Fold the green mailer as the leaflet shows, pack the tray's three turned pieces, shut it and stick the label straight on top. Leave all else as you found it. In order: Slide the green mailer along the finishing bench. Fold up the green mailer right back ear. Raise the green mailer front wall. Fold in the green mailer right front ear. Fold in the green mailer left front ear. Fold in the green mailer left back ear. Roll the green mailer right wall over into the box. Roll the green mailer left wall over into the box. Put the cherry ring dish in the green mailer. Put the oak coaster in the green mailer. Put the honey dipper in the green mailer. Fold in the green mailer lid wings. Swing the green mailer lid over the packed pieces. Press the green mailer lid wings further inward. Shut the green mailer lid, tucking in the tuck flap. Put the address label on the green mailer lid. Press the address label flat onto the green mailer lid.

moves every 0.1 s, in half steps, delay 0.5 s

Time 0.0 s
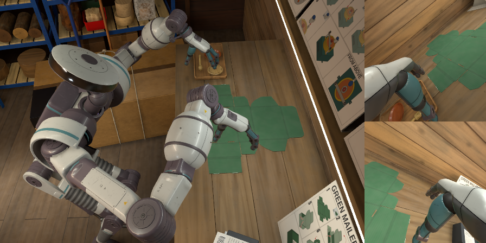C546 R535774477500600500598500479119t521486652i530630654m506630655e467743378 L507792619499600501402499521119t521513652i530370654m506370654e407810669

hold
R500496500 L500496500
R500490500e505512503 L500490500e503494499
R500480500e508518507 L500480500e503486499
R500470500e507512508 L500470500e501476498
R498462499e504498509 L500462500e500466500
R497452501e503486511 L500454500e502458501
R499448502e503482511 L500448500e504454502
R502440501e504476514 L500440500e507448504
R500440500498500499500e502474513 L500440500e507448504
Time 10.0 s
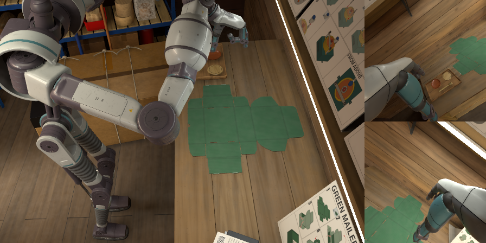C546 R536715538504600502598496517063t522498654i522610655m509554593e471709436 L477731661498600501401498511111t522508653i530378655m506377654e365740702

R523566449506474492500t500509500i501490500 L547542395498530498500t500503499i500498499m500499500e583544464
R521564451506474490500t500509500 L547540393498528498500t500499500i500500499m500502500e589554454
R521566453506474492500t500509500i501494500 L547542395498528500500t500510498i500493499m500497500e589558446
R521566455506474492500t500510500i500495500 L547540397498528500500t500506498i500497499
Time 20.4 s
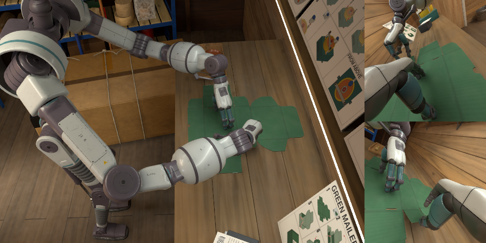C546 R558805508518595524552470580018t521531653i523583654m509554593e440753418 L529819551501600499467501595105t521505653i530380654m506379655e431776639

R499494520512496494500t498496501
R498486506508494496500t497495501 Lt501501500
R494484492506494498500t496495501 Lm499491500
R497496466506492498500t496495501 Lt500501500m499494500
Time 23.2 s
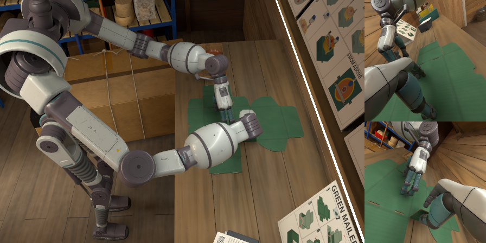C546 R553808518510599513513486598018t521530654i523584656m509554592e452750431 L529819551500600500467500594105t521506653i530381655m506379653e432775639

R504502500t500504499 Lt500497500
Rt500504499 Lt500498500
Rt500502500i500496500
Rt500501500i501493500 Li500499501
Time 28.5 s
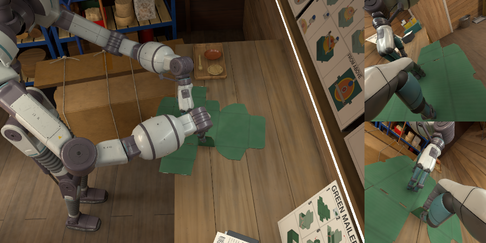C546 R507808514512599499511500599000t522543652i526559653m509556578e402745439 L487819550501600499477501597104t522505653i530381655m506380654e399776647

Lt499498501m499497502
hold
Lm499496502
L498538506t500497500
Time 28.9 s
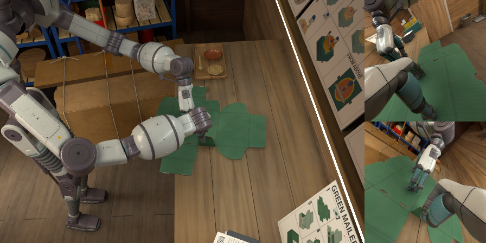C546 R507808514512599499511500599000t522543652i526559653m509556578e402745440 L487819549501600500477500597106t522506653i530379654m506381653e399775646

R502504502498502500500 L498540506m499495502
R500500506498510496500 L498544504t500497500
R495498508497514490500 L498546504m499495502
R486498505497510482500 L498550504
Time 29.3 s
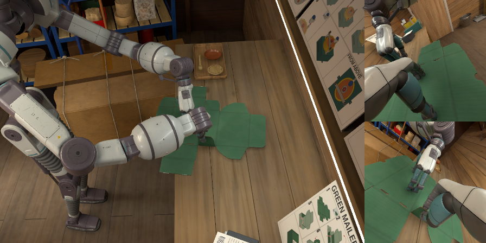C546 R507808514512599499511500599000t522543652i526559653m509556578e402745440 L487819549501600500477501597106t521506653i530379654m506381654e399775646

R476498504494502474500 Lt500496501m499494502
R468502506494500470500
R465506509494500472500 Lm499493502
R465512511497502480500 Lt500495501
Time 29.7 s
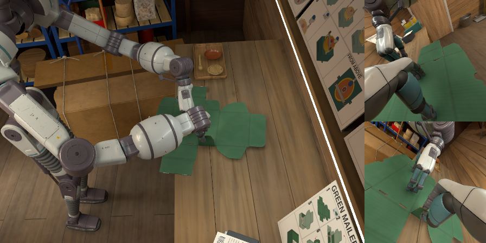C546 R506808515515599497517500599000t522543652i526559653m509556578e400745438 L487819549502600499477501597106t521506653i530379654m506381654e399775647

R467518514497504488500
R469522518500508496500 L500550504m499492501
R473526518500512506500t506527489i506472484 Lt501495501
R479530518503514516500 Lm500491501
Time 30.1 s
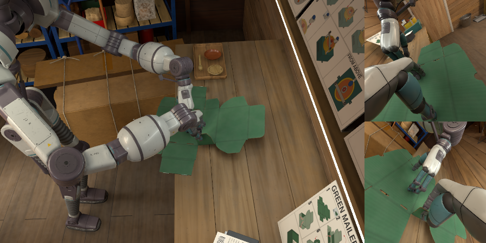C546 R501807516536593492519501598000t521543652i526560653m509556578e391747429 L487819549502600499477501597106t521506653i530379654m506381654e399775647

R485530515505514520500 Lt501495501
R489532513508512521500
R491532509508508521500 Lt501495501
R492532507508504523500
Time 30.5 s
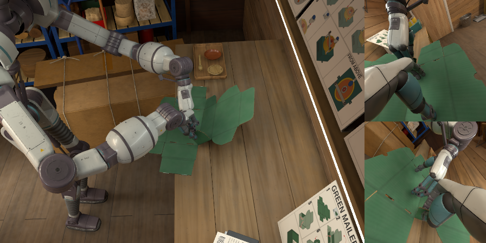C546 R495808519537592489526501596000t519544651i526560653m509556578e386750426 L487819549502600500477501597106t521506653i530379654m505380654e399775647

R496528504505500520500 Lm500491502
R500520504505498514500t508528489 Lt502494502
R500520504503498508500 Lm499490502
Lm499490501
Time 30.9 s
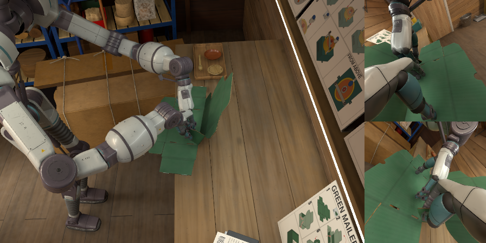C546 R491812521525596491534500594000t519543651i526560653m509556578e387751428 L487819549502600500477501597106t521505653i530379654m506380654e399776647

R502518504
hold
R502522504 Lt501495500
R502528504 Lm499489500
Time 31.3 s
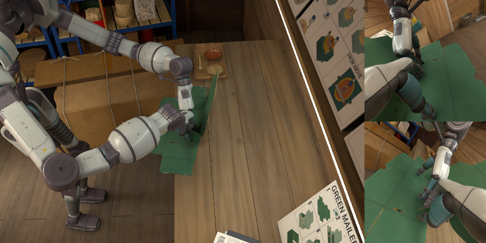C546 R490813521519598493534500594000t520543651i526560653m509557577e388752429 L487819549502600499477501597105t521505654i530379654m506380655e399775647

R502532504
R502538502t505529488i505474485 Lt502496500
R502542502
R504544502 Lt502497501
R504544500 L502552498
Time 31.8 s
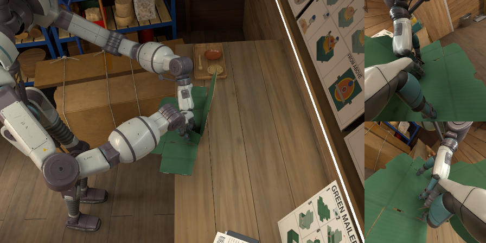C546 R490813521520598493534500594000t520543652i526560653m509557576e388752429 L487819550502600500477501597105t521504653i530379654m506379655e399775647

R506542500 Lt503497501
Lt503498501m500491500
hold
Lt504498501m500492500
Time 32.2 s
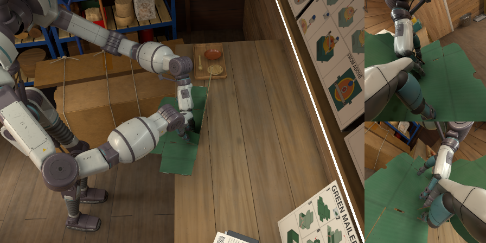C546 R490815521520598493534500594000t520542652i526559652m510556574e387752429 L486819550502600500477501597105t520503653i530379654m505378655e399775647

R508540499
R508546499 Lt504499500
R508550499
R508552499
L502554498t505500501
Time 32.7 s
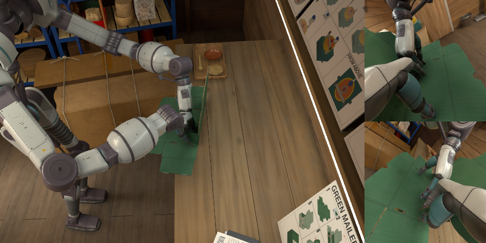C546 R489815521521597492534500594000t519542652i526559652m510556574e387753429 L486819550502600500477501597104t520503653i530379654m505378655e399775647

R512550497
R512550497 Lm501493500
Lt506501500
hold
Lt506502500
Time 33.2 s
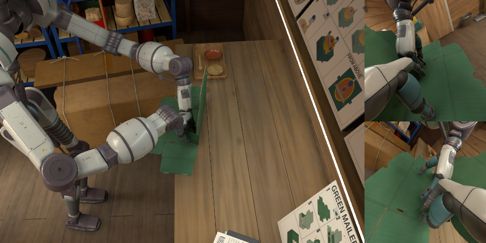C546 R489816522522597492534500594000t519541652i527558652m510556573e387753429 L486819550502600500476501597105t520503653i530379654m505378655e399775647

Lm501493500
L512512499500500502500t507502500
R512552497 L508514499500502504500
R514552495 L500518498t504502500m501495500
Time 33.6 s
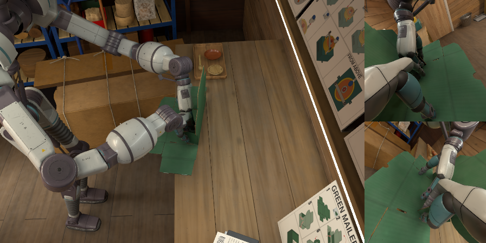C546 R489816522522597492534500594000t519540652i527558652m510556573e386753429 L486819550502600500476500597105t520504653i530379654m506378655e399775646

L494506496t499501500m501497500
L490490497t497500500i500502501m501496500
R506552494 L490472497t496495500i500506501m502504500
R504554496 L488462497t496491500i500509500m501507499
R500558498 L484464495496502500500t498490500i500510500m501508499
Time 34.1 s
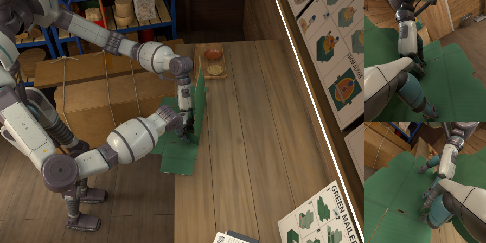C546 R490817522522597491534501594000t519540652i527558652m510556572e387754429 L487819551501600499476501597107t526505654i530379654m505375655e399776647

L477470492494500498500t499490500i500509500m501506499
R498560498 L471478492486498497500t500490500i500510500m500505499
R500562498 L461490491479496494500t500491500i500510500m501506499
L449500492473494492500t500491499i500510499m502506499
